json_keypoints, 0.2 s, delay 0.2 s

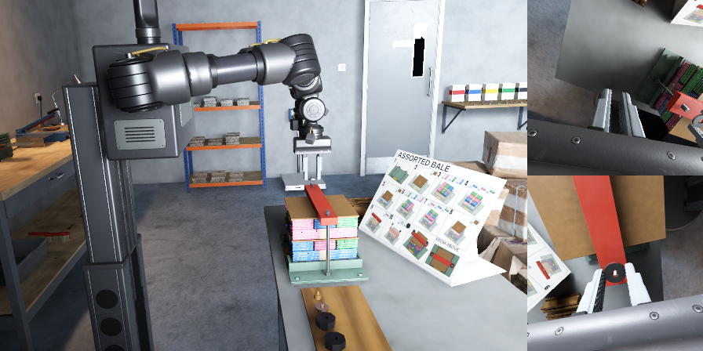R 494 85 221, -1 0 -100, -100 -2 1, 29. L 493 266 261, 0 0 -100, 19 -98 1, 13. Base. Camera 308 -1192 583, 3 96 -27, 100 -4 -3
{"right": {"points": [494.7, 84.9, 341.3, 518.4, 85.1, 221.2, 469.4, 84.0, 221.5]}, "left": {"points": [492.2, 266.4, 380.9, 496.0, 249.5, 261.0, 489.6, 282.3, 260.8]}, "base": [0.0, 0.0, 0.000]}

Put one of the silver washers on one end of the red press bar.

{"right": {"points": [496.7, 103.4, 329.8, 506.7, 103.6, 209.8, 486.4, 103.1, 209.8]}, "left": {"points": [492.0, 266.3, 381.0, 495.8, 249.4, 261.1, 489.4, 282.1, 260.9]}, "base": [0.2, 0.0, 0.000]}
